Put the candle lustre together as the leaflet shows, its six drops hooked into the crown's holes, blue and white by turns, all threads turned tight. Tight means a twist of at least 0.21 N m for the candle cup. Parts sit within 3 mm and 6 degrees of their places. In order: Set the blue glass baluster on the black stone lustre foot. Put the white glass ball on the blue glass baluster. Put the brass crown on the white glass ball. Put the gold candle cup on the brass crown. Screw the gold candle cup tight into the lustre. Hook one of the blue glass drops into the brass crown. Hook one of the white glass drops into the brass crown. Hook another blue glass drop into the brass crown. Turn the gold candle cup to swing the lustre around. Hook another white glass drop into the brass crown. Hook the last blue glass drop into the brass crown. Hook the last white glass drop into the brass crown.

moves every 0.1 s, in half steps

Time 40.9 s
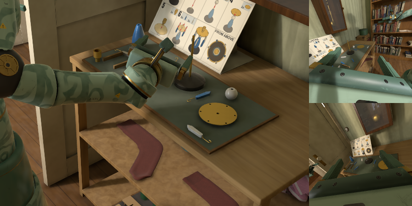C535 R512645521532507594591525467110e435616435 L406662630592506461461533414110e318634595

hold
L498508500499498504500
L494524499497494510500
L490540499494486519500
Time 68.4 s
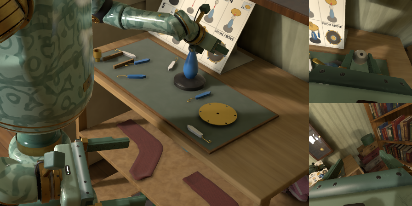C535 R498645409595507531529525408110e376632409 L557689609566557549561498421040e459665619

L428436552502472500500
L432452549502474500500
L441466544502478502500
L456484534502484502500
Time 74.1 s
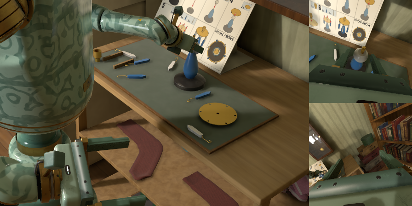C535 R498645409595507531529525408110e376632409 L537697622553557563577499436060e442666617

L464460458
L464458456
L471462461
L478478471496498501495
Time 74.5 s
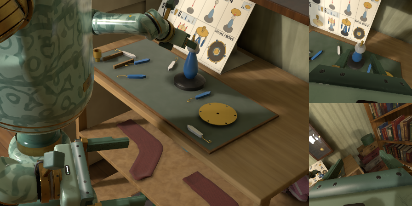C535 R498645409595507531529525408110e376632409 L530688613553557563577499436060e437669612

L484500474492496499500
L486524472488496500500
L490548469482494500500
L493568465474492499500
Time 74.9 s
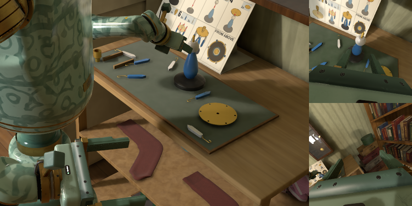C535 R498645409595507531529525408110e376632409 L527692607551562559579493439055e435670606

L497584460466492498500
L500584454455494494500
L507570449444500487500
L515548444437504480500
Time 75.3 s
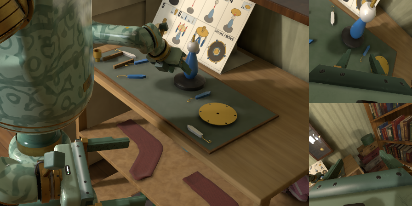C535 R498645409595507531529525408110e376632409 L527709597553575540580471448055e432670605

L519528441430508475500
L522514441430512473500
L527506442432514473500
L530504450440512476500
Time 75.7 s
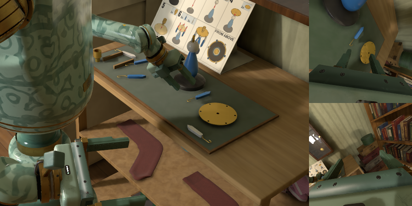C535 R498645409595507531529525408110e376632409 L532714585568573499569436466055e429665615

L531508458451510478500
L530510470466508484500
L528512480481504490500
L521510489491502495500
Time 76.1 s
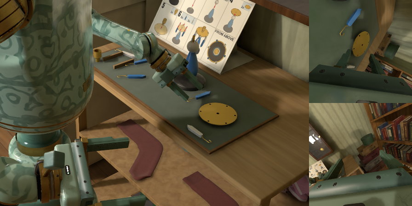C535 R498645409595507531529525408110e376632409 L539716578575562478559422481055e433663619

L509506495
hold
hold
L502498500
hold
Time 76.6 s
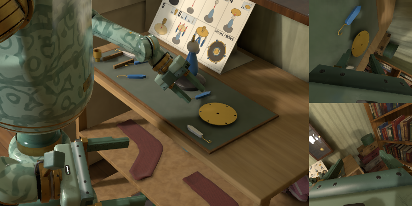C535 R498645409595507531529525408110e376632409 L540717577576561476558421482055e434664619

L500500500
hold
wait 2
L508510499
L516520498
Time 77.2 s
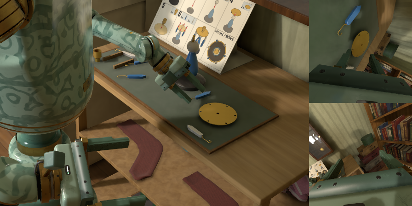C535 R498645409595507531529525408110e376632409 L540718577576561476558421482055e435664619

L522528497
L522530497
L514528498
L510520499
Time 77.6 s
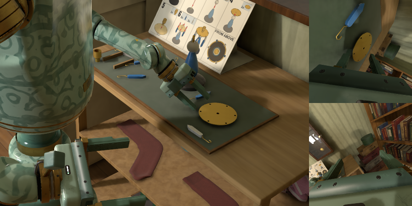C535 R498645409595507531529525408110e376632409 L544724576576561476558421482055e440666616

L514510496
L520504495500500498500
L520502495496500488500
L512500498493500477500
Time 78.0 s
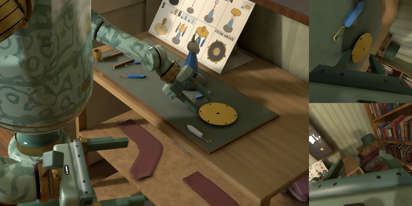C535 R498645409595507531529525408110e376632409 L547724576577559476557419483055e441667615

L504498499490500471500
L502498500490500469500
L500498500490500469500
L502498500490500471500
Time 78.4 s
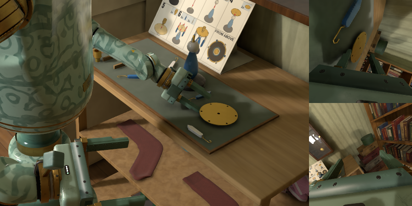C535 R498645409595507531529525408110e376632409 L547723576587540472538408488055e437669610

L514500496494500483500
L527502492499498494460
L525502493500498498460
L512500496500500498460
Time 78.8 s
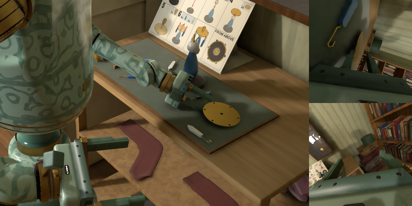C535 R498645409595507531529525408110e376632409 L551724575590532472531405491021e439671607

L502498500500500500479
hold
hold
hold
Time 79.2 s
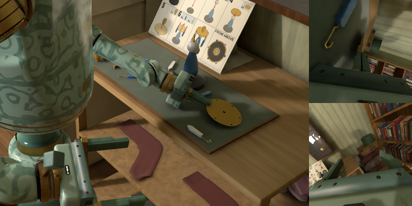C535 R498645409595507531529525408110e376632409 L551723575590532472531405491002e440671607

hold
hold
hold
L498482502
L496460503
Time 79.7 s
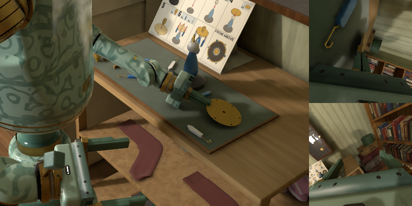C535 R498645409595507531529525408110e376632409 L551723575590533472531405491002e439671607

L495436509503500496500
L490420519505500493500
L482406535511498491500
L474398548517496488500
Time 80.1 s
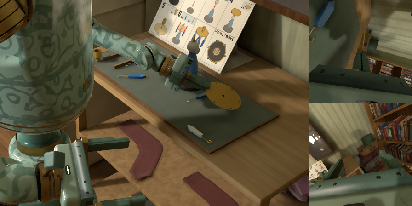C535 R498645409595507531529525408110e376632409 L548707579591532474529405486002e432667613

L466400563520494483500
L459406574520492481500
L454414583514488480500
L453420589505484479500
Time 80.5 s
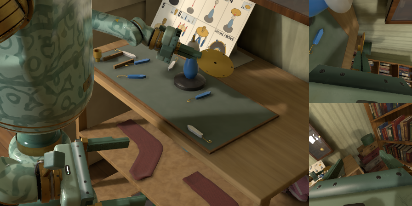C535 R498645409595507531529525408110e376632409 L540688594596525484520405475002e418658618

L451432591491478479500
L451444591481476478500
L456462582475478477500
L463480569475480479500
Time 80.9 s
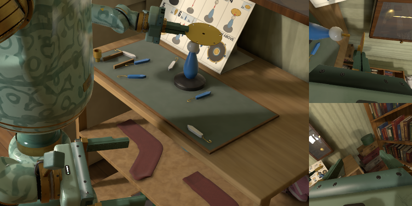C535 R498645409595507531529525408110e376632409 L530676612599510496509401487002e405653612

L473502554478484483500
L481516539484490488500e495508480
L489524522491494491500e503508492
L493526511e505508495
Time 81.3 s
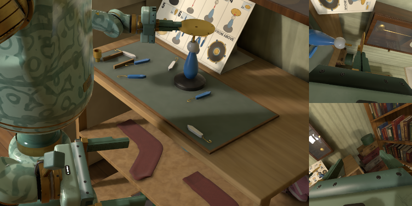C535 R498645409595507531529525408110e376632409 L525678621600501504501400500002e403654607

L499518504e505506495
Le502502498
hold
hold
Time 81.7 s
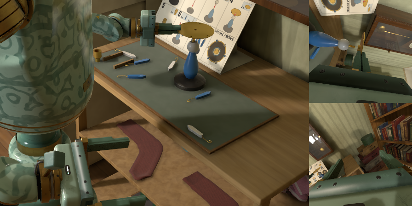C535 R498645409595507531529525408110e376632409 L525681621600500504500400500002e404655607

L496502501500500498500
L494506503
L495508505
L498508502
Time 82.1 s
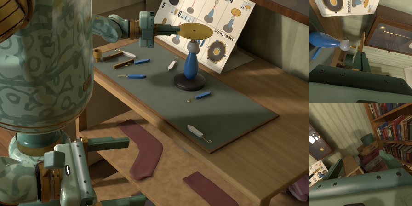C535 R498645409595507531529525408110e376632409 L524682622600500504500400500002e404655607

L500508500
L500508500
L498508500
L500510500
